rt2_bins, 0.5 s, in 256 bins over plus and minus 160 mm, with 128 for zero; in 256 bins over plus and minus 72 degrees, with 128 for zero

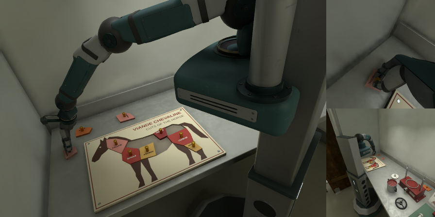R 644 353 30, -30 36 -88, 89 -22 -40, 9, tips 15 33 125, 24 55 125, 6 59 125. Base. Camera -165 519 637, 60 -56 -57, -75 -65 -14

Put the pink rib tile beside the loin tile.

0 124 123 163 127 127 132 255 128 128 128 128 126 127 128 128 128 128 128 128
